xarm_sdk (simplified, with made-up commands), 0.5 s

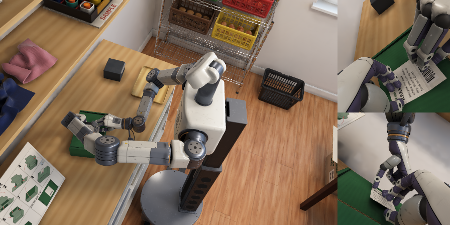R 520 -45 952, 69 2 -72, 72 3 69, 13, tips 16 33 124, 23 61 125, 6 61 125, -10 41 61, -22 39 56. L 606 -26 946, 0 8 -100, -5 100 8, 18, tips 15 -29 124, 24 -62 125, 6 -63 125, -10 -40 66, -21 -39 59. Base. Camera 275 860 2366, -7 -61 -79, -98 -9 15
right.set_servo_cartesian([520.0, -45.2, 952.3, 136.0, 0.3, 92.2])
right.set_gripper_position(115)
right.move_thumb(15.9, 33.0, 124.4)
right.move_index(23.4, 61.2, 125.4)
right.move_middle(6.2, 60.8, 125.1)
right.move_ring(-9.8, 40.7, 61.3)
right.move_little(-21.9, 39.3, 55.6)
left.set_servo_cartesian([606.3, -26.4, 945.6, 175.1, 0.0, -177.4])
left.set_gripper_position(164)
left.move_thumb(14.7, -29.1, 124.4)
left.move_index(24.3, -61.9, 125.0)
left.move_middle(6.5, -63.3, 124.8)
left.move_ring(-9.7, -40.5, 65.6)
left.move_little(-21.0, -38.7, 59.3)
base.move(0.0, 0.0, 0.0)

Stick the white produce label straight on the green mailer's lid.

right.set_servo_cartesian([496.7, -43.9, 955.4, 137.9, -0.1, 92.7])
right.set_gripper_position(130)
right.move_thumb(14.8, 31.6, 124.4)
right.move_index(23.4, 61.0, 124.8)
right.move_middle(6.1, 60.4, 124.8)
right.move_ring(-9.7, 40.6, 66.2)
right.move_little(-21.3, 39.2, 59.0)
left.set_servo_cartesian([608.2, -21.7, 930.6, 174.0, 0.0, -177.3])
left.set_gripper_position(270)
left.move_thumb(14.6, -29.0, 124.4)
left.move_index(24.3, -75.9, 127.8)
left.move_middle(6.5, -73.0, 128.7)
left.move_ring(-9.8, -40.9, 65.1)
left.move_little(-20.7, -38.7, 59.3)
base.move(0.0, -0.1, 0.0)
